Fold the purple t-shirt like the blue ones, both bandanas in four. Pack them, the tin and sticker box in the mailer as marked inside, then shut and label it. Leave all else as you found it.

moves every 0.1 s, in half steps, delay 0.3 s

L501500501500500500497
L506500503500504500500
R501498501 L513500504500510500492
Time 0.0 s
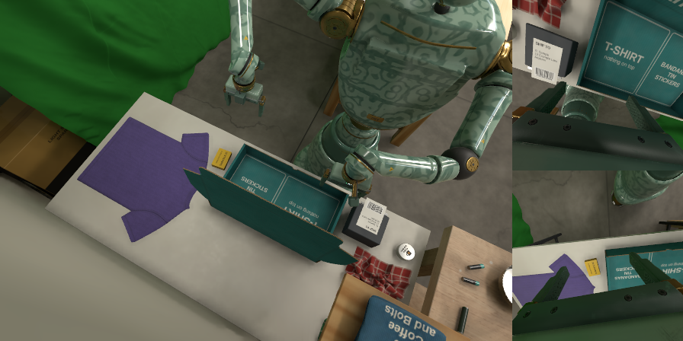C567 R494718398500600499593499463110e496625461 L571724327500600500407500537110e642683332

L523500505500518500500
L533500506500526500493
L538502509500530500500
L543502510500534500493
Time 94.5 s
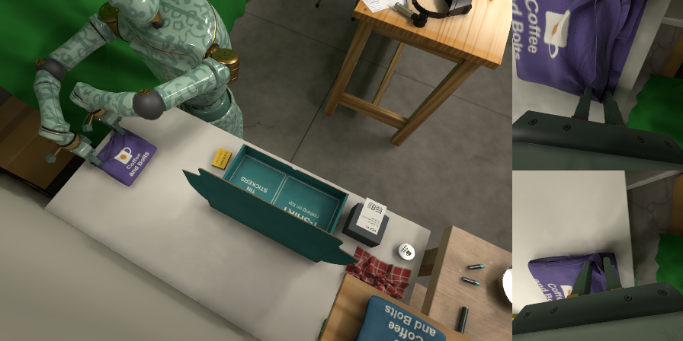C567 R348766368516598491414519547022e312719441 L364766403516598492414518547022e421692383

R478500515504500510500 L478500515504500510500
R478500515504500507500 L478500515502500507500
R479498513503500506500 L479498513503500506500
R482498510503500506500 L482498510503500506500
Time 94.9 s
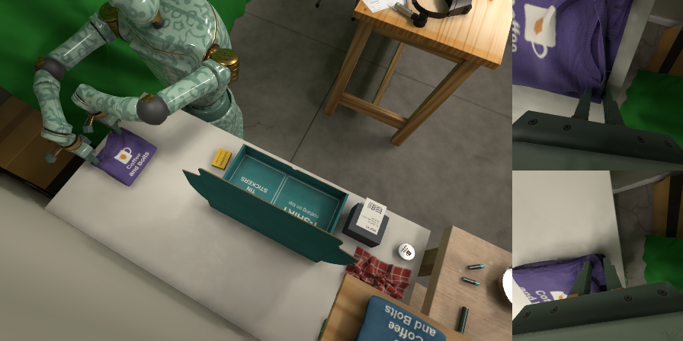C567 R344767370506600497412507548022e313717440 L360767404506600498412506548022e423694381

R485498510503500506503 L483498509503500506503
R487494507 L487494507
R492490506500500500503 L492490506
R493484504 L494484506
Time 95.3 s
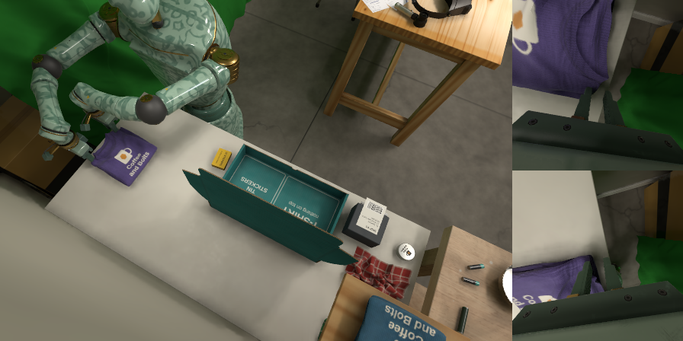C567 R339767373502600499412502548022e311716441 L356767407501600500412501548022e421696382

R493478504 L494478506500500500504
R496474504 L494474503
R497474503500500500503 L497474503
R499478501 L500480503
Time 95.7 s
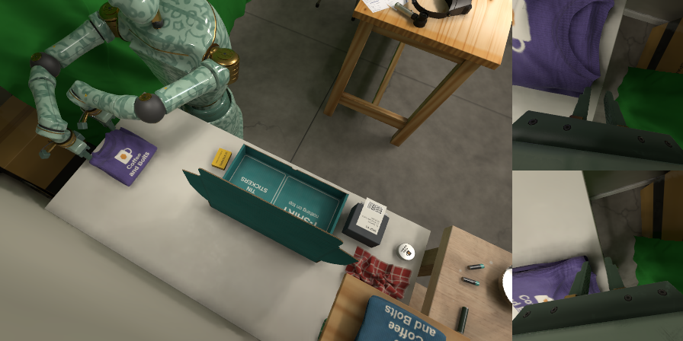C567 R337765374501600500412501548027e310714442 L353765408500600500412500548025e420695383

R501484501 L500484500
hold
hold
hold
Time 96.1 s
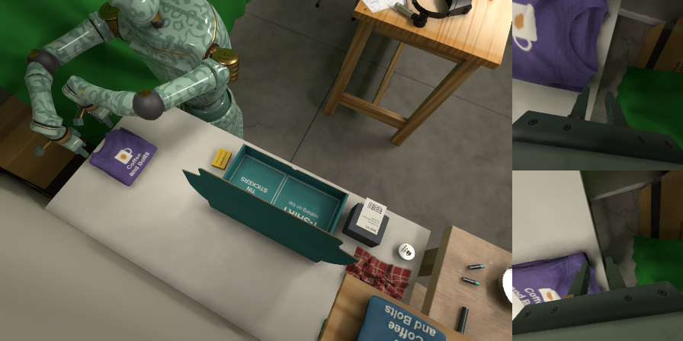C567 R336760375501600500412501548030e309711443 L352760409500600501412500548029e420692384

R508498497 L507498498499500499503
R517498491497500497504 L517498494497500497505
R524500487496498493500 L524500490496500493500
R529502484496498490500 L527502487496500490500
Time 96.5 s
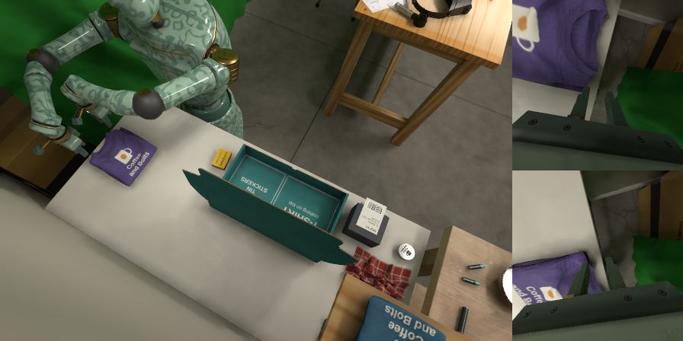C567 R336759375501600500412501548030e310711442 L352759409500600500412500548029e420691384

R528502485494500492500 L525504485494500489500
R522506488494500492500 L522506488493500490500
R515518493496500493500 L515518493496500493500
R510530496497500494503 L510530496497500494503
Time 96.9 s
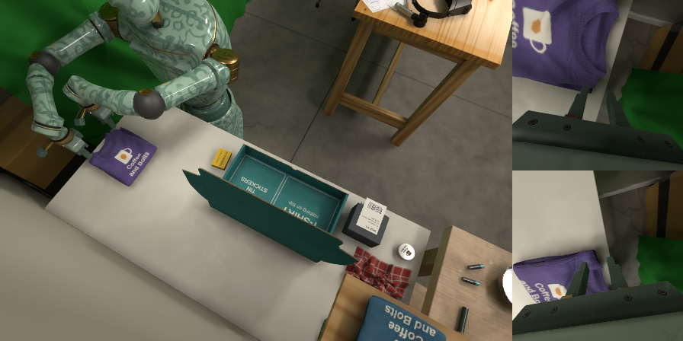C567 R342759372506600497412507547034e312713440 L357759406506600497412506548034e421690383

R507534498 L504534498
R503528500 L501530501
R501520501 L501522501
R501512501499500501497 L501514501
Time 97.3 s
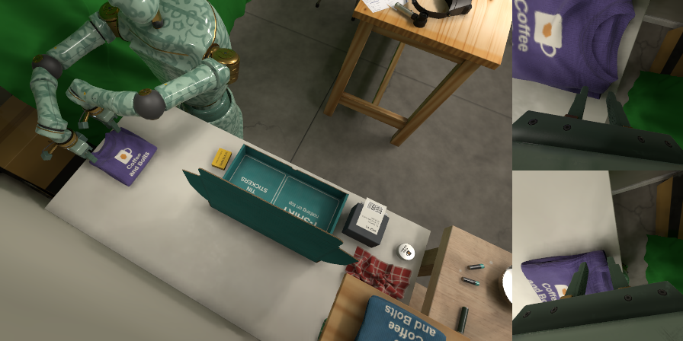C567 R344764370511599495412512547037e312716440 L360763404510599494413512547034e421691383

R500506503500500500509 L501506501500500500497
hold
hold
hold
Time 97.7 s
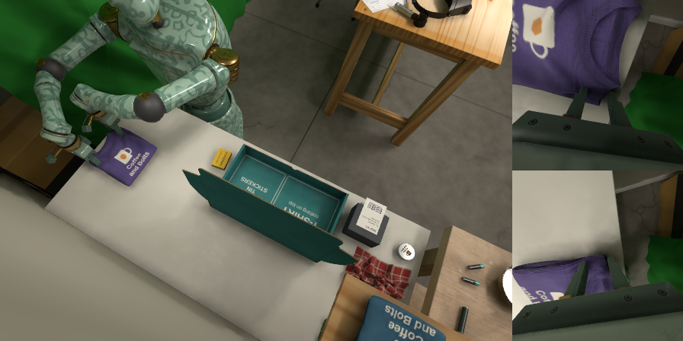C567 R345769370511599494412512547034e312719441 L360769404511599494413512547037e420695383

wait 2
L499500501500500500503
R501500501 L500502500
R503504500 L501504501
R503508500 L501504501
R500508500 L501506501
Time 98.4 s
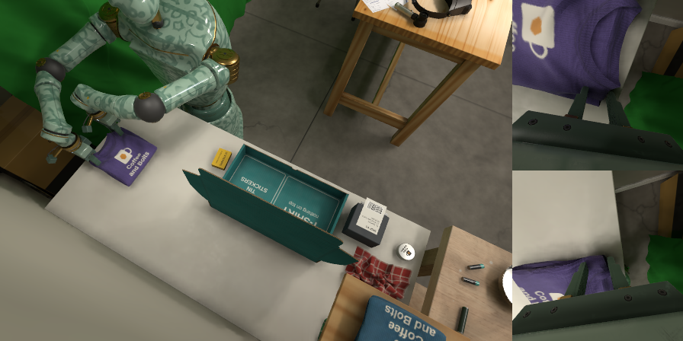C567 R345769370511599494412512547036e312719441 L360769404511599494413513547037e420695383

R500506500 L501506501
R501506501 L503506500
R501506501 L503506500
L501506499
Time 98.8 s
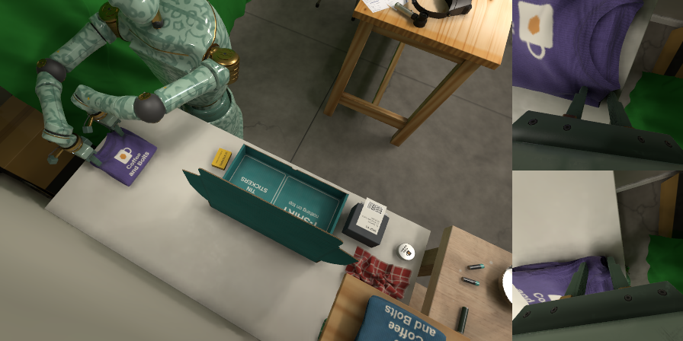C567 R345770370511599494412512547036e313720441 L360770404511599494413513547037e420695383

L500506500
R501506501 L500506500
hold
R500508500
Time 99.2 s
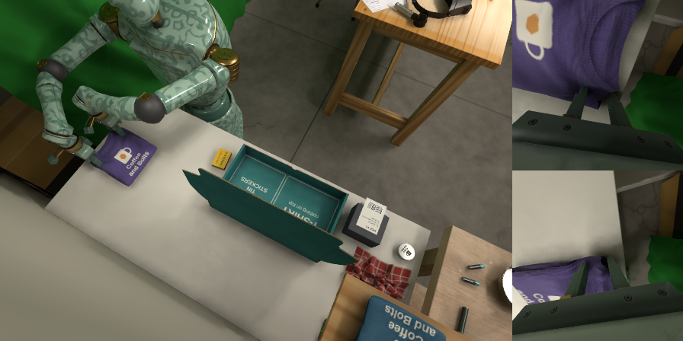C567 R345771370511599494413513547036e313721441 L361771404511599494413513547037e420696383

hold
hold
L500506500
R501506501
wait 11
